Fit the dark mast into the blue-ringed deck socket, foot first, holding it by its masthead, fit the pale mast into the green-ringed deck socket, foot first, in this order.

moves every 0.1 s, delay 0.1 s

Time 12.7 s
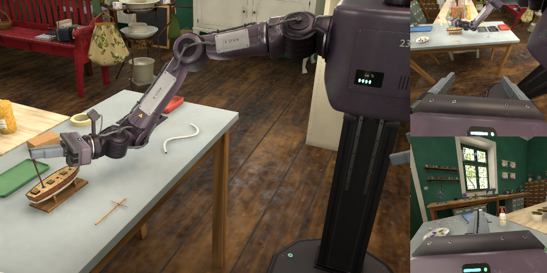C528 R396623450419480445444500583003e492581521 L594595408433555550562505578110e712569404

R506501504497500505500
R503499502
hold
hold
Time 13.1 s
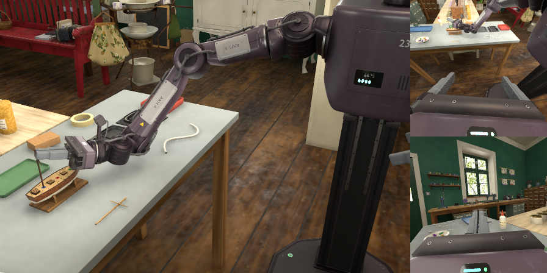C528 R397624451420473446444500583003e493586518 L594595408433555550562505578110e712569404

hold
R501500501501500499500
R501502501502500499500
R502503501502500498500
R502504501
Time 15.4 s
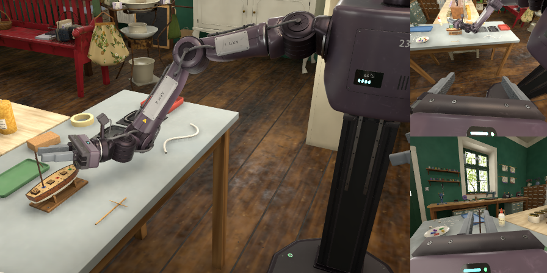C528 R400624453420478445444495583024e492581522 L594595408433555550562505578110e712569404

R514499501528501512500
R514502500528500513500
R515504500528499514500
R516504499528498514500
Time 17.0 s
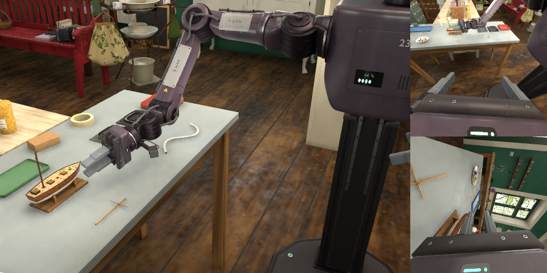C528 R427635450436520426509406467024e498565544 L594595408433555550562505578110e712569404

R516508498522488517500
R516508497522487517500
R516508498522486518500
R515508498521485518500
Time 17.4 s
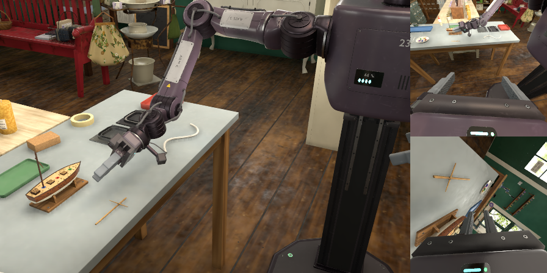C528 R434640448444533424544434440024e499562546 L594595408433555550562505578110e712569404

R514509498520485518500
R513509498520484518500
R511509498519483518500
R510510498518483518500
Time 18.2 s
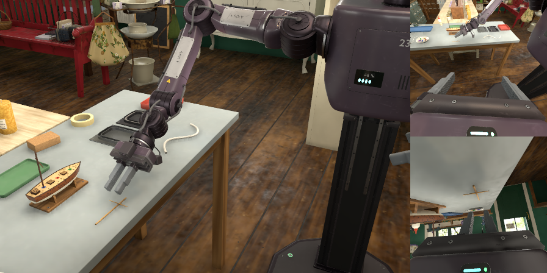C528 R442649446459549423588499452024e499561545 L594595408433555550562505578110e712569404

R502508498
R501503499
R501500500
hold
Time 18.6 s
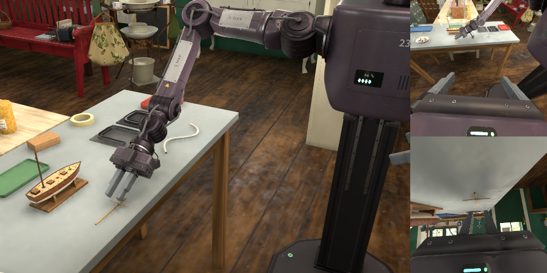C528 R443653445459550424588501453024e498562543 L594595408433555550562505578110e712569404

hold
hold
R498504497
R496510494
R497514494
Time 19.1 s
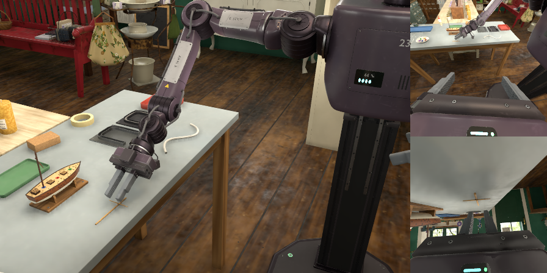C528 R442653445459550424588500453024e497563543 L594595408433555550562505578110e712569404

R499513496
R500509499
R501505501
R501502501
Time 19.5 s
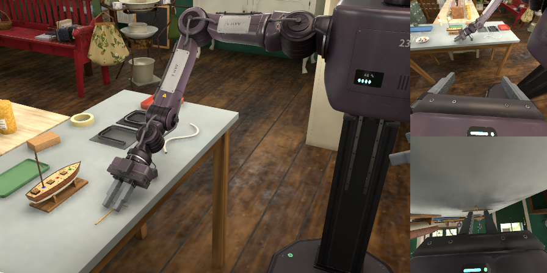C528 R441659443459550423588500453024e495567538 L594595408433555550562505578110e712569404

hold
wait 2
R502500500500500500476
hold
hold
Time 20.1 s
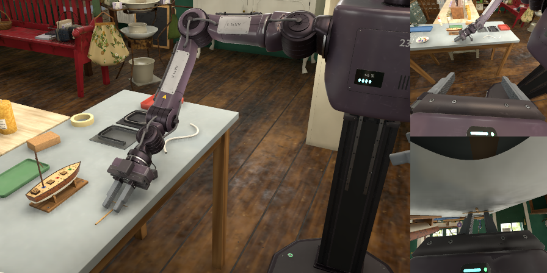C528 R441660443459549423588500453024e495567538 L594595408433555550562505578110e712569404

hold
hold
R500500501
hold
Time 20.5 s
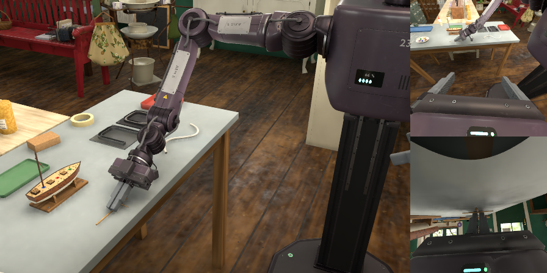C528 R441660443459550423588500453003e495567538 L594595408433555550562505578110e712569404

hold
hold
hold
R501490502500502497500
R501479503499506492500
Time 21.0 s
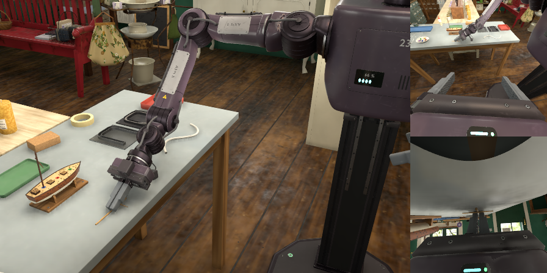C528 R441659443459550424588500453003e496566539 L594595408433555550562505578110e712569404

R498472503497512485500
R495473505495518479500
R492475507495521477500e507495514
R490477508495521477500
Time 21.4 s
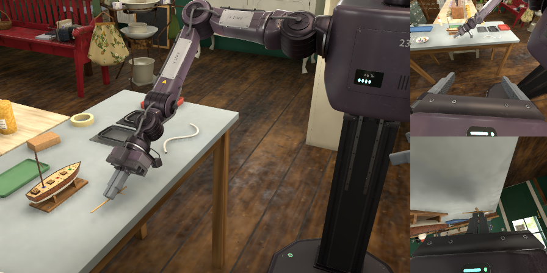C528 R440650444458555428577480439003e498562544 L594595408433555550562505578110e712569404

R489479509494522477500
R489481511494523478500
R488483511494524479500
R487485512495525480500
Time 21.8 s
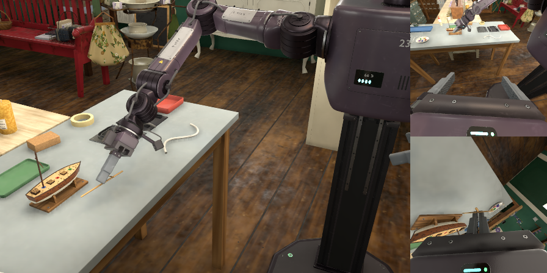C528 R435641448456564438540452422003e501560549 L594595408433555550562505578110e712569404

R487487513495525481500
R487489513494526482500
R486491514493527483500
R487493514493527484500
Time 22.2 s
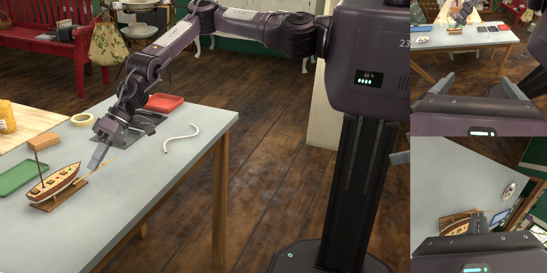C528 R428636454454573449493440421003e501561549 L594595408433555550562505578110e712569404

R487494513494527484500
R487494513494527485500
R488494514494528486500
R489494513493529488500
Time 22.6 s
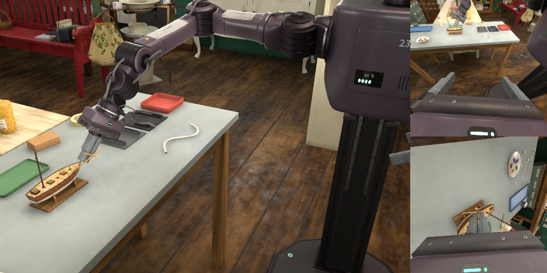C528 R421633460454580462443440443003e498563545 L594595408433555550562505578110e712569404

R489495512493530489500
R490496511494530489500
R492497510494530490500
R493497509493530491500
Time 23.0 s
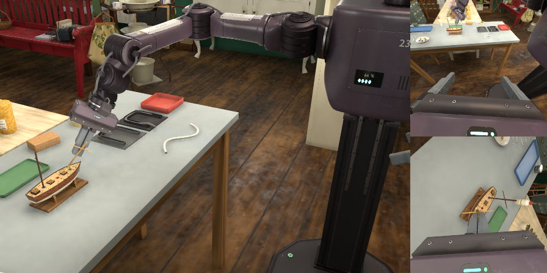C528 R416632465454585474416449482003e496564539 L594595408433555550562505578110e712569404

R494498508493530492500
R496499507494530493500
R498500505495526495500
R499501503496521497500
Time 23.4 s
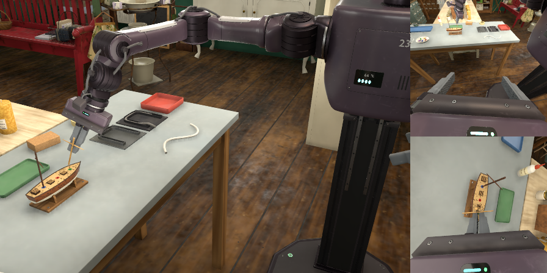C528 R414631468455588485412458522003e494565535 L594595408433555550562505578110e712569404

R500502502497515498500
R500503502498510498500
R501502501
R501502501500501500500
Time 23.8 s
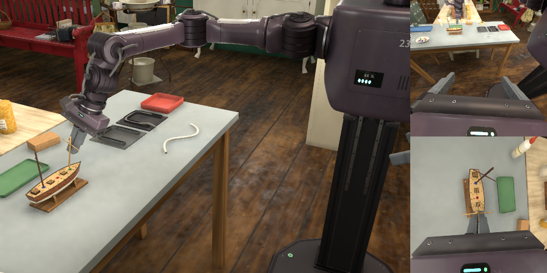C528 R413633469456589492418464545003e493567530 L594595408433555550562505578110e712569404

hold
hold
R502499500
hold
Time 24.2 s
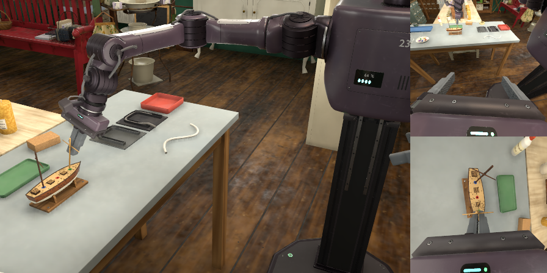C528 R413634469456589492419464545003e492567530 L594595408433555550562505578110e712569404

hold
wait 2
R501501503
R500502504
R499502503
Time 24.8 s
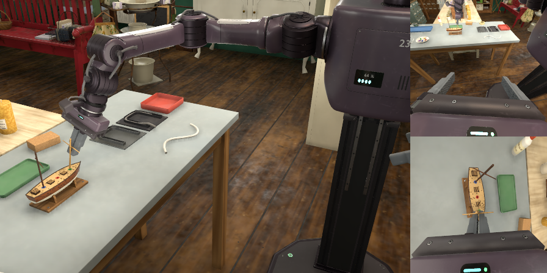C528 R413635470456589492419464545003e493567531 L594595408433555550562505578110e712569404

R499502501
R501502498
R503501498
R503501500499500500500
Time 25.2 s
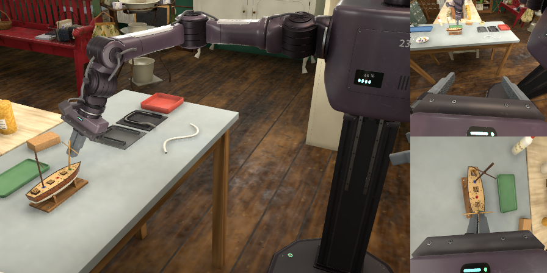C528 R412636469456589492419463545003e492567530 L594595408433555550562505578110e712569404

R501501502498500498500
R499499504494500495500
R498499506491500492500
R497499507489500491500
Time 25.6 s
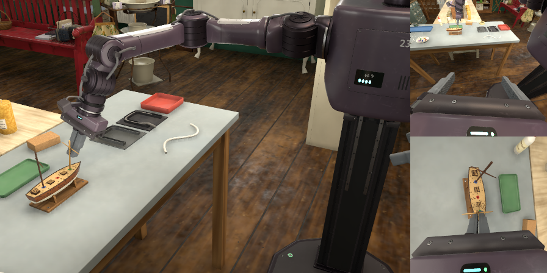C528 R412635470462591485417473548003e493566531 L594595408433555550562505578110e712569404

R497499507489500491500
R496500507490500491500
R497500506491500491500
R498501505492500493500
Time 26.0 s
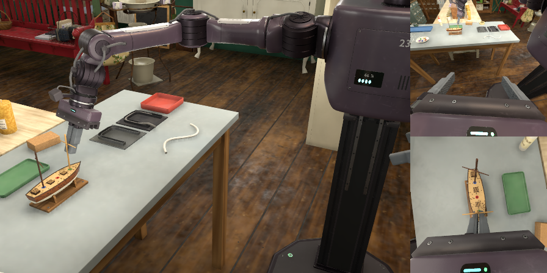C528 R410635473473592471414490551003e493566531 L594595408433555550562505578110e712569404

R498502504494500495500
R500500503497500497500
hold
hold
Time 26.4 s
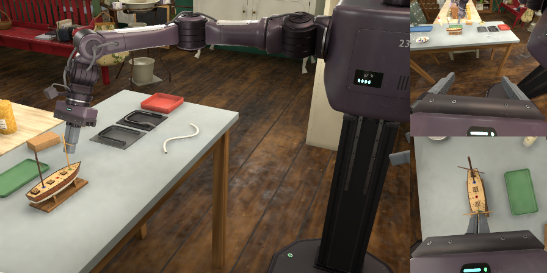C528 R409636474479591464414500551003e492567528 L594595408433555550562505578110e712569404

hold
hold
R502501501
R502503501
R501503501
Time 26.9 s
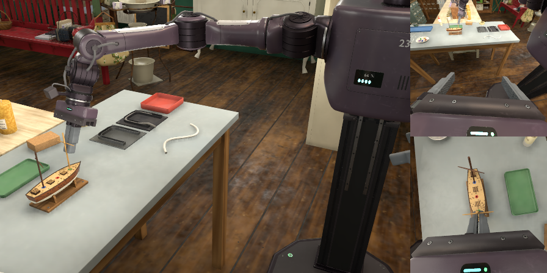C528 R409636474479591464414500551003e492567528 L594595408433555550562505578110e712569404

R501503501
R502503500
R502502500
hold
